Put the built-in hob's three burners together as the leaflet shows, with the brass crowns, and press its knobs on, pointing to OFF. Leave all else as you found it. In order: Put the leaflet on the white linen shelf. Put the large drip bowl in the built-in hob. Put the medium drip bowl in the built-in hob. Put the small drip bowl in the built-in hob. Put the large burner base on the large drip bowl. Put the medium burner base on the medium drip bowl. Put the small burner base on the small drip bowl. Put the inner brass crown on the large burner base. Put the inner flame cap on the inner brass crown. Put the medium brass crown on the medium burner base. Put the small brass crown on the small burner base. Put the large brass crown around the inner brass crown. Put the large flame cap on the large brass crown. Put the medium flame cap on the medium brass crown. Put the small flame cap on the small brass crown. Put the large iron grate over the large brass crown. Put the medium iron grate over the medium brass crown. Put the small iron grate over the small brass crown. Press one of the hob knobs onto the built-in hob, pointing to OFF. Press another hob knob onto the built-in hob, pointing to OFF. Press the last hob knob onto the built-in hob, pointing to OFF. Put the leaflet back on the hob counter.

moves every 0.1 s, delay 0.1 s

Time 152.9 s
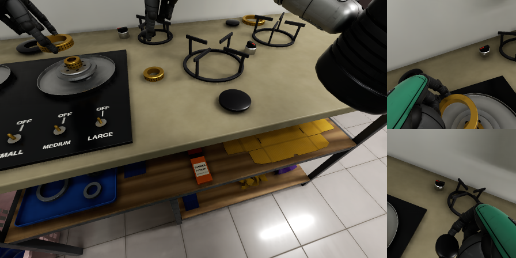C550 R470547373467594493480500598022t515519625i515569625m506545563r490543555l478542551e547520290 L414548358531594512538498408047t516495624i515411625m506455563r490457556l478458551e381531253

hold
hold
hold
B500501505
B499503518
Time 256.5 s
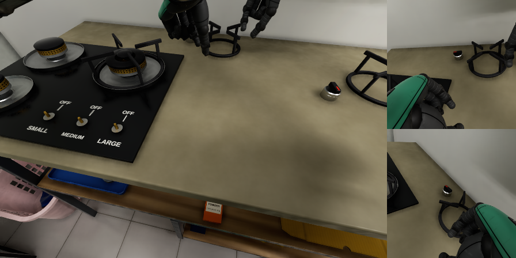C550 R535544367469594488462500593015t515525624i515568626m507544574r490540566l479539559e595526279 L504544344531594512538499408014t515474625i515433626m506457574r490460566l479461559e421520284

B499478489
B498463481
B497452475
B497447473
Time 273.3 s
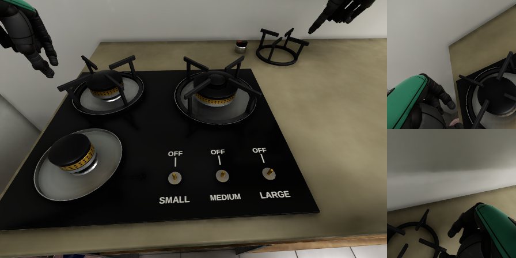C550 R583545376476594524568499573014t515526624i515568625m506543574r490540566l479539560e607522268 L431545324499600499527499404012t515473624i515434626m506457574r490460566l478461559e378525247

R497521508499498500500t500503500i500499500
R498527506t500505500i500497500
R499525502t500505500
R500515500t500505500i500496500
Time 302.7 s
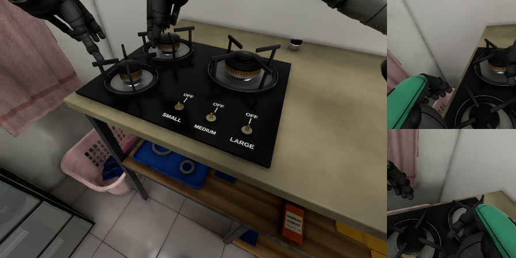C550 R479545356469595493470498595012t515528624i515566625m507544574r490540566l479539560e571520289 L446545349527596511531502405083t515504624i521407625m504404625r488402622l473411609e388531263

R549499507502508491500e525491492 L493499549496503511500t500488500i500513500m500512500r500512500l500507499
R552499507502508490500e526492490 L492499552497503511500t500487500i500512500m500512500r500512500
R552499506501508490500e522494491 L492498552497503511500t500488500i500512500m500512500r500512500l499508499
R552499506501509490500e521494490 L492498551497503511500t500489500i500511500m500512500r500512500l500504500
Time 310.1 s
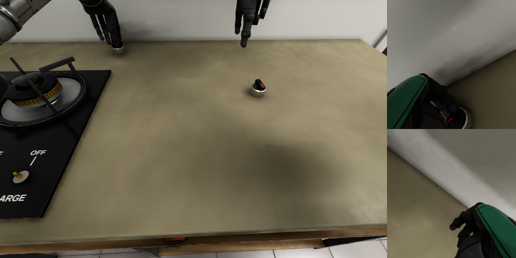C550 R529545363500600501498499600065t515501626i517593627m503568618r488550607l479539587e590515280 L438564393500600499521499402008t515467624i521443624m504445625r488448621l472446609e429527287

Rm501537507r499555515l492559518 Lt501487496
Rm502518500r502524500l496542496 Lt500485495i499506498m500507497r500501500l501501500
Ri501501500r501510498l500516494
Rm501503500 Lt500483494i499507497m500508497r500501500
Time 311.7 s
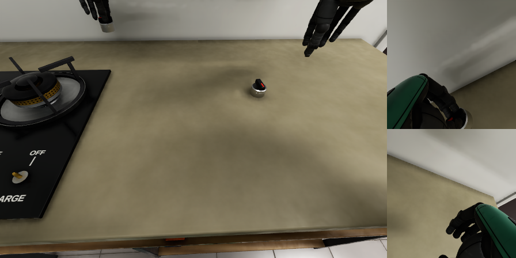C550 R570545347500600502547498588032t515523624i521570625m504571625r488570622l472572609e613518260 L440541382499600500519500402006t516466624i520444625m504445625r488449621l473447609e415520282

R545500481499516500500t500502500i500498500m500497500r500499500l500499500 L512496452499503499500
R547500481499517500500t501510498i500493499m500495499 L512500455499503500500
R547500481500517500500t500501500i500498500m500499500 L510501463499503500500e477504486
R546500481500517500500t500504500i500498500m500499500r500499500 L507501475
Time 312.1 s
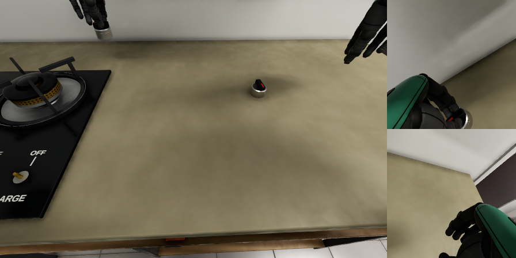C550 R590545338499600501567499574024t516528624i521566625m504569625r488569622l472571609e619521250 L444540363499600500515500401006t516466624i520444625m504445625r488449621l473447609e401524275

R545499482499516500500t499497501i500502501 L503501489
R540499484499514499500i500501500
R531500487500511499500
R519500492500507500500
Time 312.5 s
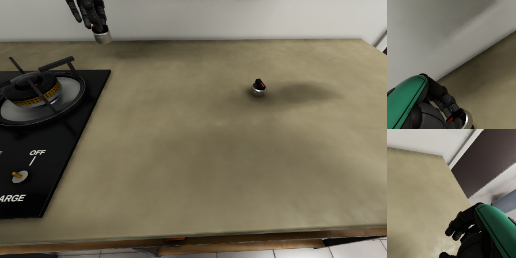C550 R607544331500600501581499559027t515526625i521568625m504568625r488569622l472571609e623523242 L445540360499600499515499401006t516466624i520444625m504445625r488449621l473447609e400524274

R508500496 L500500499499500500500
Lt499481493m500509496
hold
L500499500
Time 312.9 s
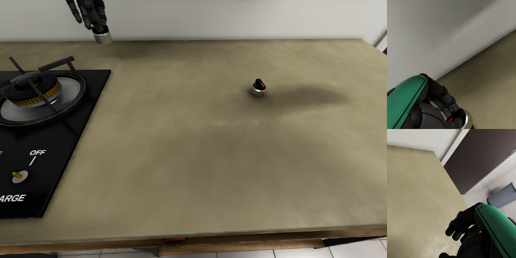C550 R609544330500600501582500557028t515525625i521568625m504568625r488569622l472571609e623523241 L445540360499600498515498401006t515466624i520444625m504445626r488449621l473447609e400524274

hold
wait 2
L500499501
hold
hold
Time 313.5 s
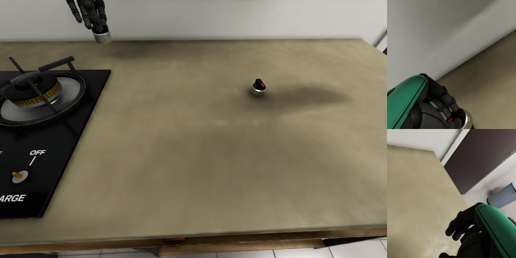C550 R609544330500600501582500557028t515525625i521568625m504568625r488569622l472571609e623523241 L445540360499600498515498401006t515466624i520444625m504445626r488449621l473447609e400524274

L500500499
B499500499
B493501491
B481502474
R501498497 B468503456
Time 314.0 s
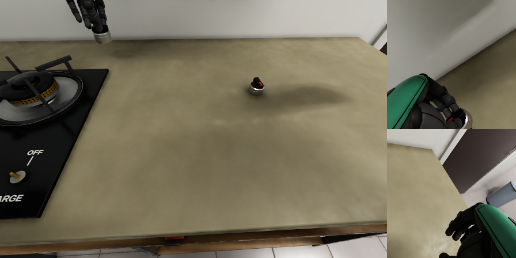C551 R609545330500600500582500557028t515525625i521568625m504568625r488569622l472571609e623523240 L445541360500600498515498401006t515466624i520444625m504445626r488449621l473447609e400523272

L502494495501500500500 B460505445
B458505442
B462505448
B472503461
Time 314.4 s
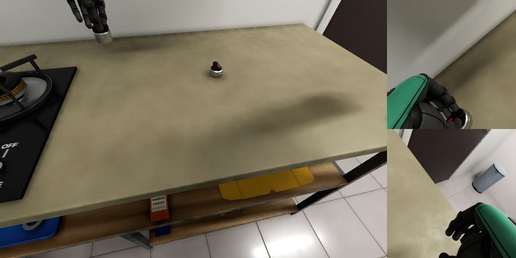C550 R609544330499600501582500557028t515525625i521568625m504568625r488569622l472571609e622523245 L445539361499600499515499401006t515466624i520444625m504445626r488449621l473447609e399524275

B486502480
hold
hold
hold
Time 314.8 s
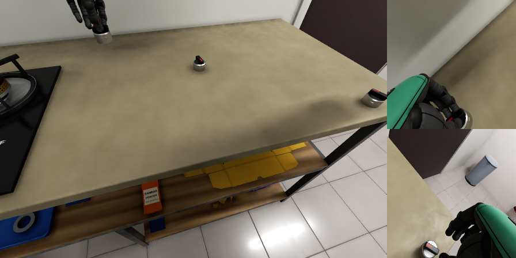C550 R609545330500600501582500557028t515525625i521568625m504568625r488569622l472571609e623523241 L445540360499600498515499401006t515466624i520444625m504445626r488449621l473447609e400524274

L501498498
Lt499482493m501510495
hold
hold
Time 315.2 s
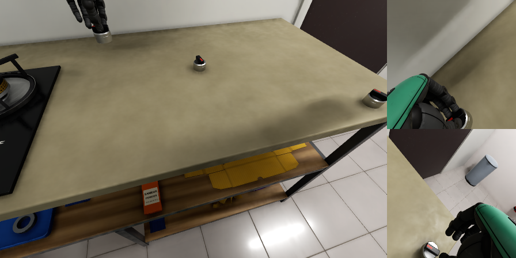C550 R609544330500600501582500557028t515525625i521568625m504568625r488569622l472571609e623523241 L445540360500600499515499401006t515466624i520444624m504445626r488449621l473447609e400524274

hold
hold
R502509499
R504521500500501500500
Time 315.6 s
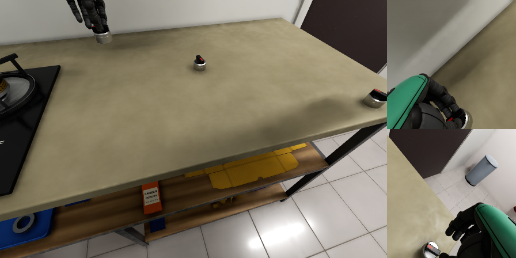C550 R609546330500600501582500557028t515525625i521568625m504568625r488569622l472571609e623524241 L445540360500600499515499401006t515466624i520444624m504445626r488449621l473447609e400524274

R505531501500502500500
R504534501t500503500i500497500m500498500r500497500l500497500
R502531500t500506500i500495500m500495500r500495500l500495500
R500524499i500495500r500495500l500495500
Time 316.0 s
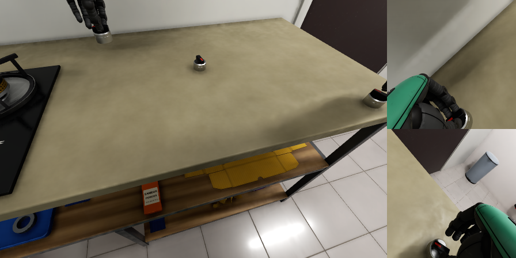C550 R611560330500600501583500555023t515528625i521565625m504566625r488566622l472569609e624527238 L445540360500600499515499401006t515466624i520444624m504445626r488449621l473447609e400524274

R500512499t500505500i500495500m500495500r500495500l500495500
R500503500t500505500i500495500m500495500r500495500l500494500
Rt500505500i500495500m500495500r500495500l500494500
Rt500505500i500495500m500495500r500495500l500494500
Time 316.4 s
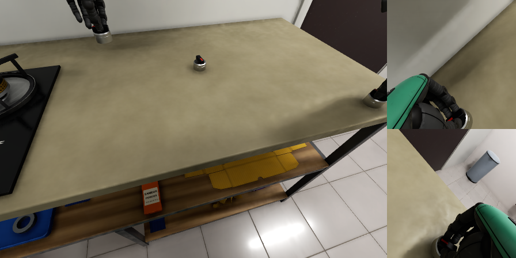C550 R611563330500600501583499555011t515534625i521559626m504560625r488560622l472562609e624527238 L445540360500600499515499401006t515466624i520444624m504445626r488449621l473447609e400524274

Rt500501500i500499500m500495500r500495500l500494500
Rt500505498i500497499m500499499r500495500
Rt501514495i500494497m500498498
Rt502521492i499490496m500497498
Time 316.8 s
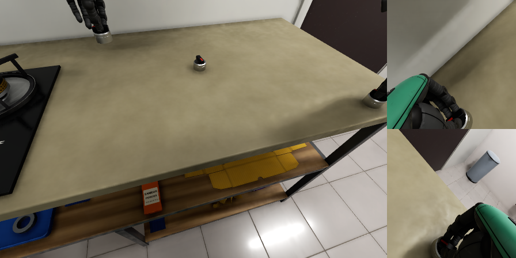C550 R611563330500600501583500555008t515535624i521558625m504559625r488554622l472556609e624527238 L445540360500600499515499401006t515466624i520444624m504445626r488449621l473447609e400524274

Rt502521492i499489496m500495498
Ri499488496
Rm500494497 Lt499482494
hold
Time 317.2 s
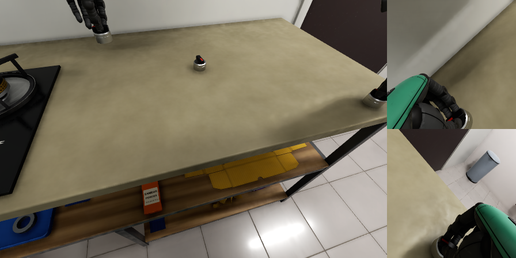C550 R611563330500600501583499555007t515537624i521559626m504559625r488554622l472556609e624527238 L445540360500600499515499401006t515466624i520444624m504445626r488449621l473447609e400524274

hold
hold
hold
R501500500
hold
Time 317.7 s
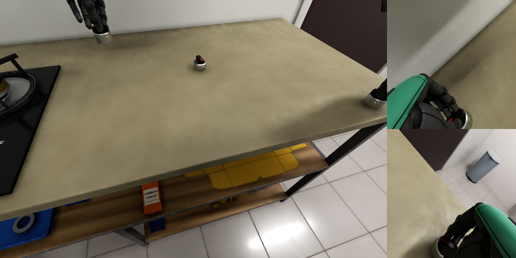C550 R611563330500600501583499556007t515537624i521559626m504559625r488554622l472556609e624527238 L445540360500600499515499401006t515466624i520444624m504445626r488449621l473447609e400524274

hold
hold
R500498499
R500495499
R500492500
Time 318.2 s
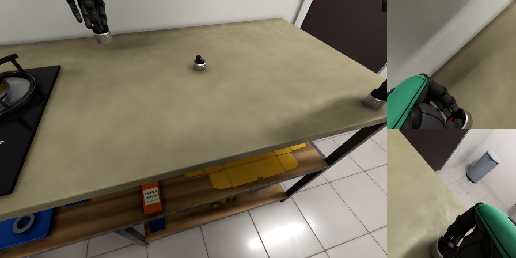C550 R611562330500600501583500556007t515537624i521559626m504559625r488554622l472556609e624527237 L445540360500600499515499401006t515466624i520444624m504445626r488449621l473447609e400524274

R500489500
R500481500
R499472499
R496461498500501500500
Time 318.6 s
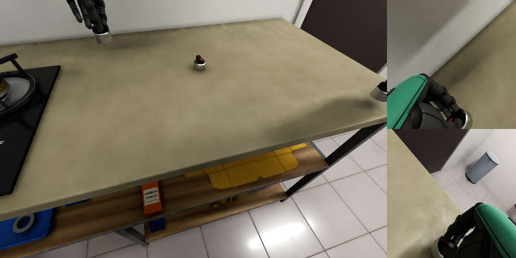C550 R611554330500600501583499555007t515537624i521559626m504559625r488554622l472556609e624526239 L445540360500600499515499401006t515466624i520444624m504445626r488449621l473447609e400524274

R491456495500502500500
R477463489500504500500e495487513
R465476483500507499500e494488514
R461489482499508499500e494490514
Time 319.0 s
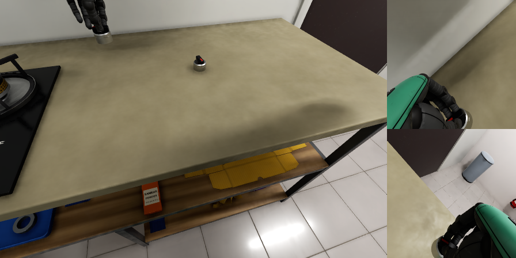C550 R602539326500600502587499550007t515537624i521559626m504559625r488554622l472556609e622521244 L445540360500600499515499401006t515466624i520444624m504445626r488449621l473447609e400524274

R462497484499507500500e493485510 Le500501500
R461500484499506501500e492473505
R456500480499508500500t502518493i500487495e489464505
R453500478500509500500e483457506
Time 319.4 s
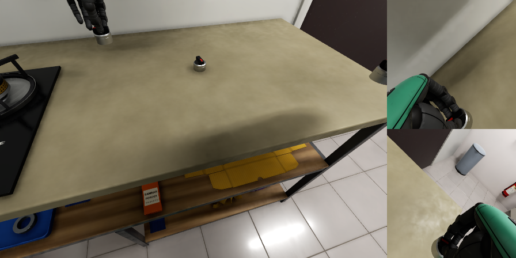C550 R584539319500600501591499541007t515537624i521559626m504559625r488554622l472556609e618511248 L445540361499600499515499401006t515466624i520444624m504445626r488449621l473447609e400524274

R452501478499509500500e480460508
R453499478499509500500e476462511
R453500477499509500500e473467514
R452500478499509501500e470469515
